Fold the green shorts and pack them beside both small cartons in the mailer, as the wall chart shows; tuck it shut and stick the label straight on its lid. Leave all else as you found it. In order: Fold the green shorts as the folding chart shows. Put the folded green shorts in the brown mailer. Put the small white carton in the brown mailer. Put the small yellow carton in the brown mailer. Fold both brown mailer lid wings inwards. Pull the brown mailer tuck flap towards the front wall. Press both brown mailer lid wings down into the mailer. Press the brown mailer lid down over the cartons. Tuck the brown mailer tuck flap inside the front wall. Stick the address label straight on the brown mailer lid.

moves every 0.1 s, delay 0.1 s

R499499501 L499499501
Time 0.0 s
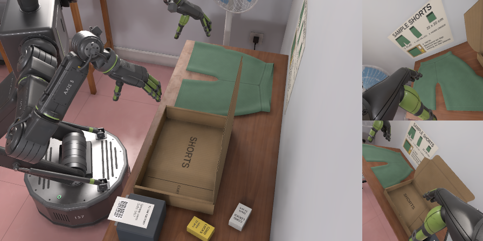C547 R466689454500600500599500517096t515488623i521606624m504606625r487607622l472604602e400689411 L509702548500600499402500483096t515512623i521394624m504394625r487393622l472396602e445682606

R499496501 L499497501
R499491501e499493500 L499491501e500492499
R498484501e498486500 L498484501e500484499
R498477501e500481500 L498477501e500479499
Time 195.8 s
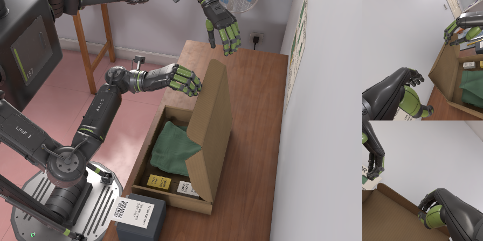C547 R508682452586545478544411489001t515547621i522561625m504563625r488558622l473561609e425695395 L529683502515596475451529582065t515494624i521413625m503413625r488412622l472410609e457674576

R500510499498500493500t502514493
R501511498498500493500t501504498i500494498m500497499 L499499499
R501511498498500493500t501495502i500499500m501500500
R501510498498500493500t500487505i500503502m500502501
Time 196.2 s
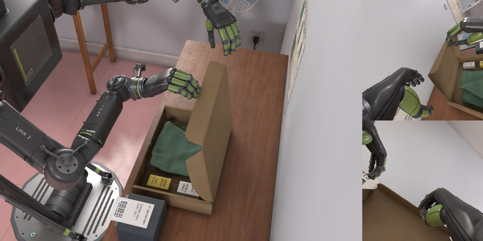C547 R508684452591535477534406491000t515554618i521559624m504562624r488558622l473561609e424698395 L529683502515596475451529582065t515494624i521413625m503413625r488412622l472410609e457674576

R501509499498500494500t500489504
R501508499498500494500t500497501i500498499m500498499
R501508499499500493500t502512495i499490496m500492497
R501508499499500493500t503522490i499485494m501489496
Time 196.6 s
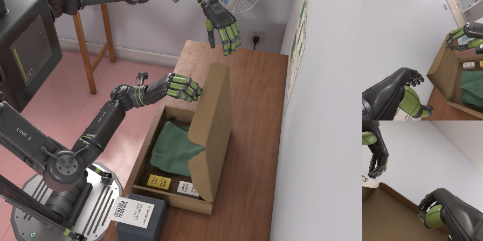C547 R508687452594523476522403494006t515544622i522564626m504567626r488558622l473561609e423701396 L529683502515596475451529582065t515494624i521413625m503413625r488412622l472410609e457674576

R501508498498500494500i499486495
R501509498498500494500t501508496i499490497m500494498e501501503
R502509498498500493500t500498501i499495499m500497499
R503508498498500493500t500489504i500499500m500499500
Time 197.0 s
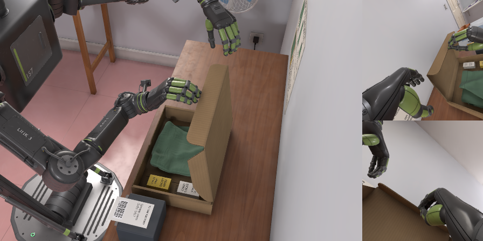C547 R509689452596511476511401497000t515555618i521561625m504563625r488558622l473561609e423701397 L529683502515596475451529582065t515494624i521413625m503413625r488412622l472410609e457674576

R503508498498501494500t500487505i500501501m500499500
R503508498499500494500
R503507498499500493500t501504498i500493498m500494498
R502506498498500495500t502518492i499486495m500490496
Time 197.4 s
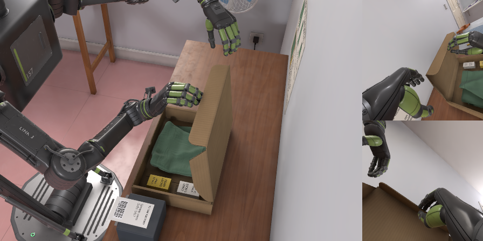C547 R510691452597500475500400500009t515543622i521565626m504568626r488558622l473561609e423703400 L529683502515596475451529582065t515494624i521413625m503413625r488412622l472410609e457674576

R501504498499500498500t503521490i499484494m500489496
Rt502514494i499486495
Rt501502499i500492497m501495498
Rt500493503i500497499m500497499
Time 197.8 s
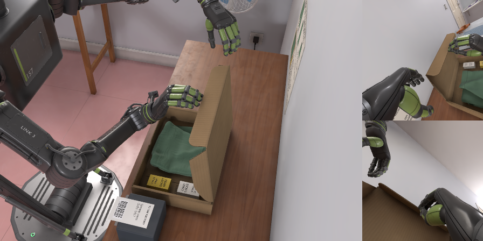C547 R511692452597496475496400501000t516555618i521561625m504564625r488558622l473561609e423703400 L529683502515596475451529582065t515494624i521413625m503413625r488412622l472410609e457674576

Rt499486505i500501501m500499500
hold
Rt500497501i500497499m500497499
Rt502513494i500490496m500493497
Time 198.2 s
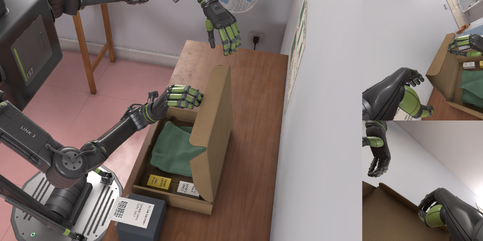C547 R511692452597496475496400501006t515544622i521564626m504566626r488558622l473561609e423703400 L529683502515596475451529582065t515494624i521413625m503413625r488412622l472410609e457674576

Rt503522489i499485494m500490496
Rt502517492i499486495
Rt501506497i499490497m500494498
Rt501497502i500495499m501497499
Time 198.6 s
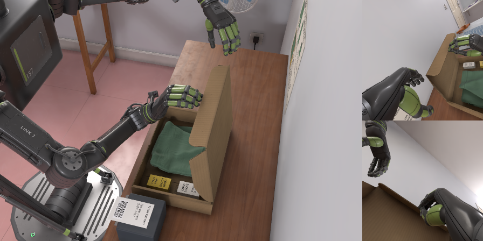C547 R511692452597496475496400501000t515556617i521561624m504563625r488558622l473561609e423703400 L529683502515596475451529582065t515494624i521413625m503413625r488412622l472410609e457674576

Rt500489505i500500501m500499500
Rt499487505i500501501m500499500
hold
Rt501506498i499493498m500495498
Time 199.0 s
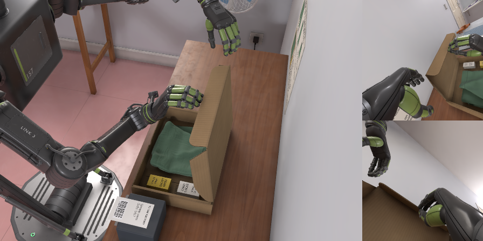C547 R511692452597496475496400501005t515544622i521563626m504566626r488558622l473561609e423703400 L529683502515596475451529582065t515494624i521413625m503413625r488412622l472410609e457674576

Rt503519491i499487495m501491496
Rt503521489i499485494m501490496
Rt502514493
Rt501503499i500492498m500496499
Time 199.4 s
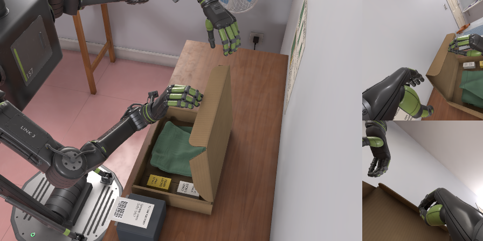C547 R511692452597496475496400501000t515555617i521560625m504563624r488558622l473561609e423703400 L529683502515596475451529582065t515494624i521413625m503413625r488412622l472410609e457674576

Rt500494503i500497500m500498500
Rt500486505i500502501m499500501
Rt500488504m499500500
Rt500496501i500498499m500498499
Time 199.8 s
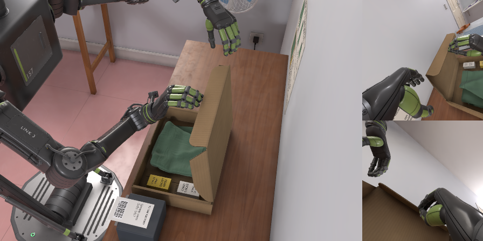C547 R511692452597496475496400501002t515546621i521562626m504565626r488558622l473561609e423703400 L529683502515596475451529582065t515494624i521413625m503413625r488412622l472410609e457674576

Rt501512495i500491497m500493497
Rt503522489i499485494m500490496
Rt503519491
Rt502508497i499490497m500494498
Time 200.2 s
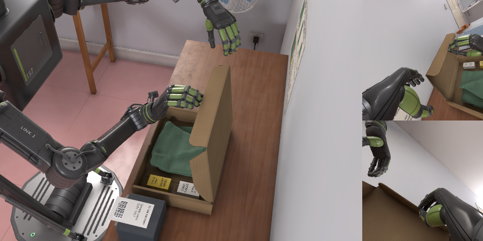C547 R511692452597496475496400501000t516553618i521561625m504563625r488558622l473561609e423703400 L529683502515596475451529582065t515494624i521413625m503413625r488412622l472410609e457674576

Rt501498501i500495499m501497499
Rt500489504i500499500m501499500
Rt500487505i500502501m501500500
Ri500501500
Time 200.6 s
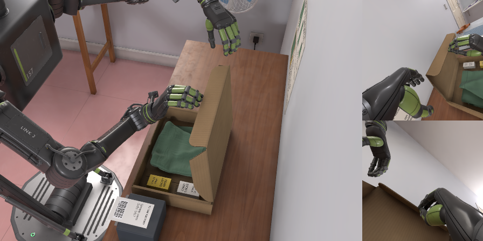C547 R511692452597496475496400501000t515552619i522561625m504564625r488558622l473561609e423703400 L529683502515596475451529582065t515494624i521413625m503413625r488412622l472410609e457674576

Rt501504498i499495498m500496498
Rt502518492i499488496m500492497
Rt503521490i499485495m500490497
Rt502514493m500492497
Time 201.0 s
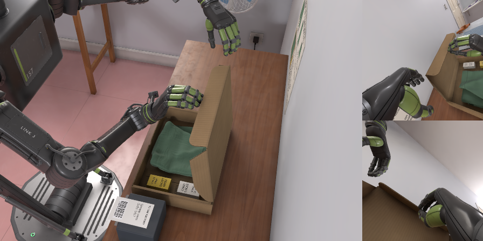C547 R511692452597496475496400501000t516553618i521561625m504564625r488558622l473561609e423703400 L529683502515596475451529582065t515494624i521413625m503413625r488412622l472410609e457674576

Rt501503498i499492497m500495498
Rt500494502i500497499m500498499
Rt499487505i500501501m499500500
hold
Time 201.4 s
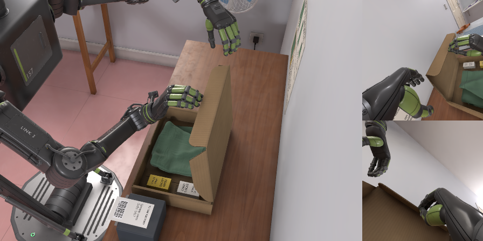C547 R511692452597496475496400501000t515552619i521561625m504564625r488558622l473561609e423703400 L529683502515596475451529582065t515494624i521413625m503413625r488412622l472410609e457674576

Rt500496501i500498499m500498499
Rt502511495i499491496m501493497
Rt503522489i499485494m501490496
Rt503518492
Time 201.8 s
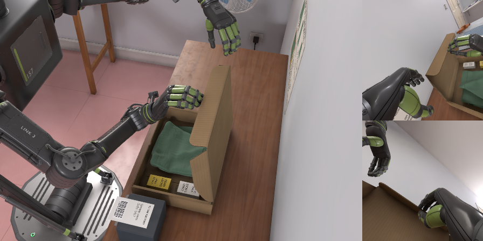C547 R511692452597496475496400501000t516550619i521561625m504564625r488558622l473561609e423703400 L529683502515596475451529582065t515494624i521413625m503413625r488412622l472410609e457674576

Rt501508496i500490497m500495498
Rt501498501i500495499m500497499
Rt500490504i500500501m500499500
Rt500487505i500502501m500500501
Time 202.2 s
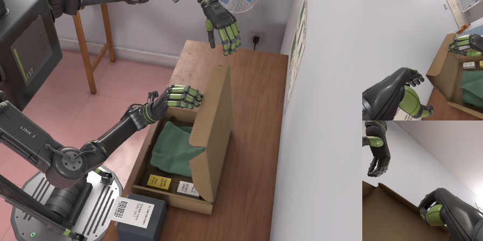C547 R511692452597496475496400501000t515553618i522561625m504563625r488558622l473561609e423703400 L529683502515596475451529582065t515494624i521413625m503413625r488412622l472410609e457674576

Ri500501500
Rt501504498i499494498m500496498
Rt502518492i499488496m500492497
Rt503522490i499485495m500490496
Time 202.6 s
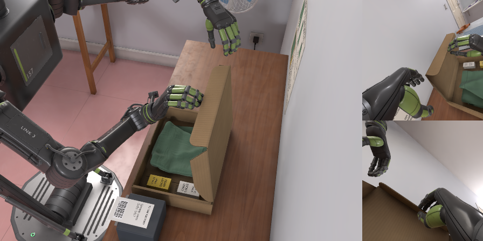C547 R511692452597496475496400501002t516546621i521563625m504565626r488558622l473561609e423703400 L529683502515596475451529582065t515494624i521413625m503413625r488412622l472410609e457674576

Rt502515493i499487495m500492497
Rt501503499i500492497m500495498
Rt500494502i500497499m500498499
Rt499486505i500501501m501500500
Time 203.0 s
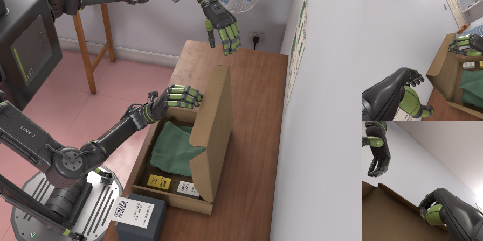C547 R511692452597496475496400501000t516555618i521561625m504563625r488558622l473561609e423703400 L529683502515596475451529582065t515494624i521413625m503413625r488412622l472410609e457674576

Rm501500500
Rt500496501i500498499m500498499
Rt502512495i499491497m500493498
Rt503522489i499485494m500490496
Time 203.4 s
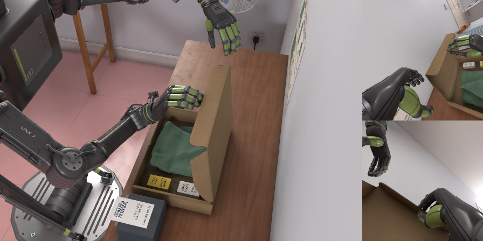C547 R511692452597496475496400501005t515544622i521563626m505566626r488558622l473561609e423703400 L529683502515596475451529582065t515494624i521413625m503413625r488412622l472410609e457674576

Rt503519492m500491497
Rt501507497i499490497m500495498
Rt501497501i500496499m500498499
Rt500489504i500500501m499500500
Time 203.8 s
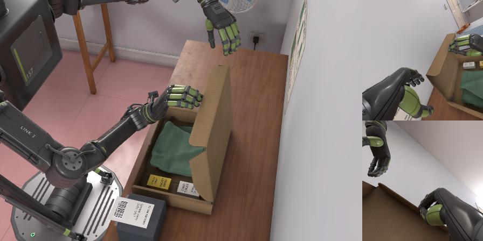C547 R511692452597496475496400501000t515555618i521560625m504563625r488558622l473561609e423703400 L529683502515596475451529582065t515494624i521413625m503413625r488412622l472410609e457674576

Rt500487504i500502500
Ri500501500m500499500
Rt501505498i500494498m500495498
Rt502519492i499488496m501492497
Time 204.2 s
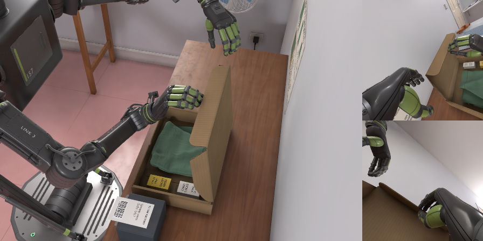C547 R511692452597496475496400501007t515542622i521563625m504566626r488558622l473561609e423703400 L529683502515596475451529582065t515494624i521413625m503413625r488412622l472410609e457674576

Rt503521490i499486495m501491497
Rt502514493i499487495
Rt501502500i500493498m500496499
Rt500493503i500498499m500498499
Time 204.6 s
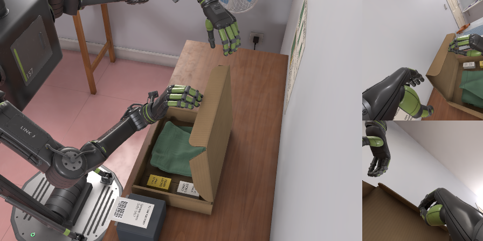C547 R511692451597496475496400501000t515555617i521560625m505563625r488558622l473561609e423703400 L529683502515596475451529582065t515494624i521413625m503413625r488412622l472410609e457674576

Rt500487505i500502501m499500500
hold
Rt500498501i500498500m500498500
Rt502513495i499490497m500493498
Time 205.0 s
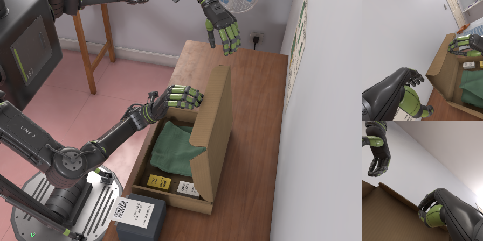C547 R511692452597496475496400501006t515543622i521563626m504566626r488558622l473561609e423703400 L529683502515596475451529582065t515494624i521413625m503413625r488412622l472410609e457674576

Rt503522489i499485494m501490496
Rt503518491
Rt501507496i500491497m500495498
Rt501497501i500496499m500498499
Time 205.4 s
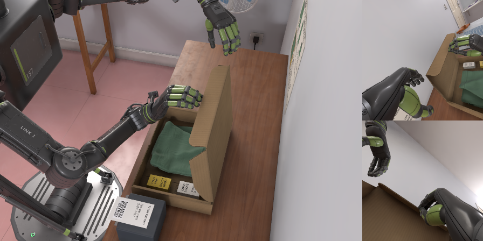C547 R511692451597496475496400501000t515555618i521560624m504563624r488558622l473561609e423703400 L529683502515596475451529582065t515494624i521413625m503413625r488412622l472410609e457674576

R500500499t500489504i500500501m499500500
Rt499487504i500502501
R499498499500500501500t499490503i500501500m500499500
R499498499t500499500i500498499
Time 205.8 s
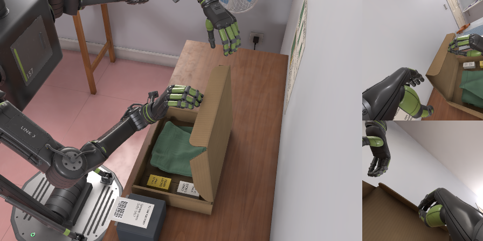C547 R511692452597496475497400501005t515544622i521563626m503566625r488558622l473561609e423703400 L529683502515596475451529582065t515494624i521413625m503413625r488412622l472410609e457674576

R499497499501500502500t501507498i500495498m501495498
R499497499t502510497i499492498m500494498
R498496500501500503500t501505499i499494498r500501500
R498496500501500504500t500491503i499499500m500498500r500504500l500503500
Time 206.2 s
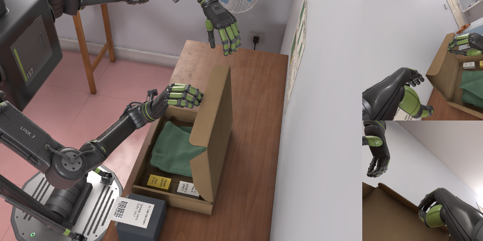C547 R510691452597499475499400500000t516549620i521561625m504564625r488558622l473561609e423703399 L529683502515596475451529582065t515494624i521413625m503413625r488412622l472410609e457674576

R498496499500500504500t499482504i500502500m500500501r500505500l500505500
R497495498501500504500t499481504i500504501m500502501r500506500l500506500
R493494497502499505500t499487502i500505501m500502500r500505500l500505500
R489493495502498507500t500493501i500505500m500501499r500504500l500504500
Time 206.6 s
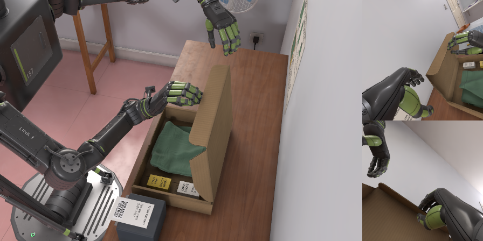C547 R510690452597504475504400499015t515534624i521563625m504566626r488563622l473565609e423702398 L529683502515596475451529582065t515494624i521413625m503413625r488412622l472410609e457674576

R486493493502498509500t500494500i500505499m500502498r500504500l500504500
R485492491502497510500t500496500i500502500e493493482
R486492489502497510500t500495500i500503500m501504499r500505500l500504500e493491480
R489492487503496510500t500495500i500504500m501504499r500505500l500505500e492490479
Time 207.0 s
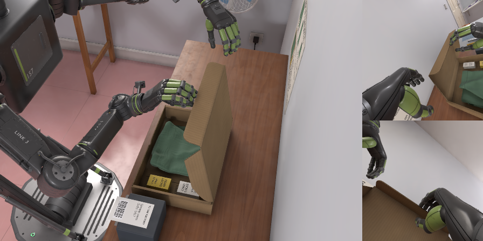C547 R504687449596520479520402496029t515525625i521569625m504570625r488569622l473571609e419700389 L529683502515596475451529582065t515494624i521413625m503413625r488412622l472410609e457674576

R490493483502495511500m500504500
R489492479501494511500t500496500i500504500r500504500l500504500
R488492474501492511500t500497500i500503500m499502501r500503500l500503500
R488493470501491511500t500495500i500504500m500503501r500504500l500504500e473475462
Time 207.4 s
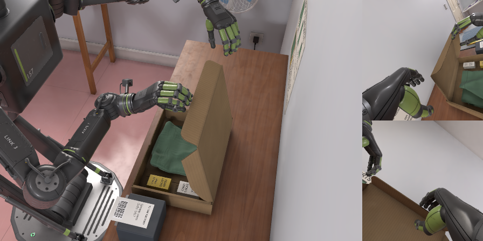C547 R500686442593535486534406496038t515521625i521573625m504574625r488574622l473576609e414695380 L529683502515596475451529582065t515494624i521413625m503413625r488412622l472410609e457674576

R488493467501490511500r500503500l500503500e468470461
R488493466501490512500t501496500i500504500m500503500r500504500l500504500e464468463
R488494465500489512500t501497500m500503500e460467467
R489494465499489512500t500496500i500504500m500504500r500504500l500504500e459466472
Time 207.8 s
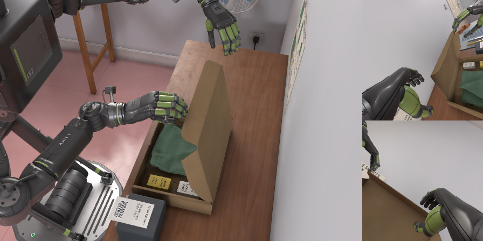C547 R495684427585553502553415502047t515516625i521578625m504578625r487579622l473581609e396679359 L529683502515596475451529582065t515494624i521413625m503413625r488412622l472410609e457674576

R490495466499490512500i500503500e462469479
R491496469499490513500t500496500i500504500m500504500r500504500l500503500e466470484
R493497471499490513500l500502500e474470490
R496497473499491512500t500497500i500503500m500503500r500503500l500503500e481469493
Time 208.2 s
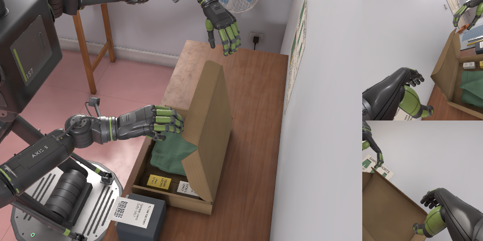C547 R491683412572568513567427513056t515511625i521582625m504582625r487583622l473585609e381666352 L529683502515596475451529582065t515494624i521413625m503413625r488412622l472410609e457674576

R499497476498492511500e489470497 Le501499499
R502497479498493510500e496470500 Le501499499
R503498483498494509500t500498500i500501500m500501500r500501500l500501500e501467502
R503499488498495507500t500499500m500501500r500501500e506466505
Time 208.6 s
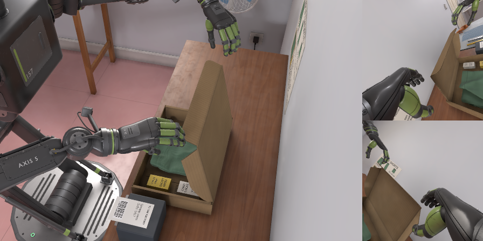C547 R490683403559578518575438523060t515509625i521584625m504584625r487585622l473587609e377656351 L529683502515596475451529582065t515494624i521413625m503413625r488412622l472410609e457673576

R504497489498497505500e505466506
R505497486497499504500e506479505
R504497487497498505500t500499500i500501500m500501500r500501500l500501500e505495502
R504499490498496506500
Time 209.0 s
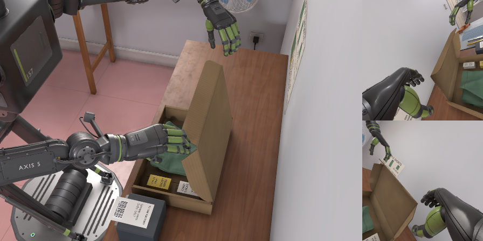C547 R492682397552584518579445529061t515508625i521585625m504585625r487586622l473588609e379643353 L529683502515596475451529582065t515494624i521413625m503413625r488412622l472410609e457673576

R507499491498494507500i500501500m500501500r500501500
R509499492497494508500t500499500i500501500m500501500
R509499494497495507500
R509498495497495506500
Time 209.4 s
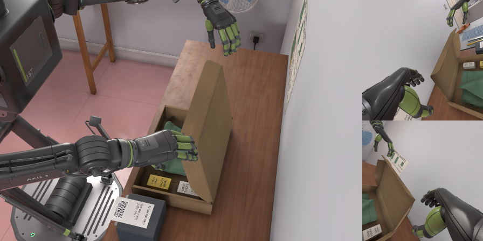C547 R495682392541589519582455536063t515508625i521586625m504586625r487587622l472589609e384646353 L529683502515596475451529582065t515494624i521413625m503413625r488412622l472410609e457673576

R508499496497496505500i500501500r500501500
R508500496497497505500
R508499497497497504500
R507499498498497503500
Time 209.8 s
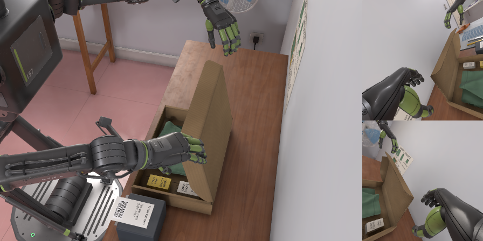C547 R499683390531594517583465544064t515507625i521587625m504587625r487587622l472589609e392646356 L529683502515596475451529582065t515494624i521413625m503413625r488412622l472410609e457673576

R506500498498498503500t500499500m500501500
R505500498498498503500
R505499499
R503499500499499501500
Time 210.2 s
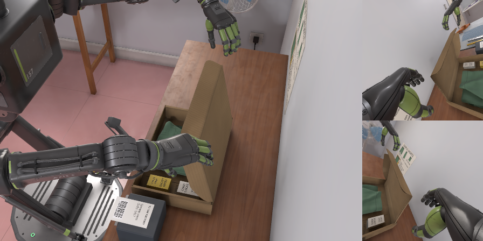C547 R502683389526595515582470548065t515507625i521587625m504587625r487588622l472589609e397646358 L529683502515596475451529582065t515494624i521413625m503413625r488412622l472410609e457673576

hold
hold
R499499500
hold
R500500501t500501500i500499500m500499500 L500499499
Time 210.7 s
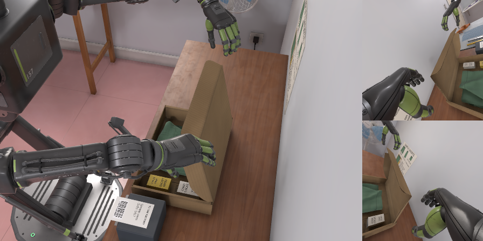C547 R503683389525596515582471549066t515506625i521587625m504587625r487588622l472589609e398646359 L529683502515596475451529582065t515494624i521413625m503413625r488412622l472410609e457673576

R503502505t501500500i500499500 L502502495
R506505508r500499500 L505505489t500498500i500502500m501500500r500501500l500501500
R509508511t500501500e511500506 L507508485t500499500i500501500
R510509513i500499500l500499500e512500507 L508509482t500499500i500501500r500502500l500501500
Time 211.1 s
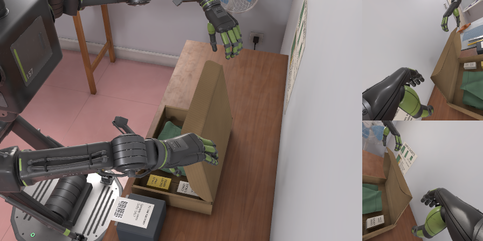C547 R506686392525596515582471549064t515507625i521586625m504587625r487587622l472589609e401646360 L532685497515596475451529582064t515493624i521414625m504413625r488413622l472412609e459674572

R509509514t500505500i500497500m500498500r500499500e513501507 L506510482t500499500m500501500r500501500
R507509514t500500499i500499500m500499500r500499500l500499500 L503509484i500501500r500501500l500501500
R504508513t500505500i500497500m500498500 L500508487t500494500i500504500
R501508512t500501500i500499500m500499500r500499500 L497508489t500499500i500501500r500501500
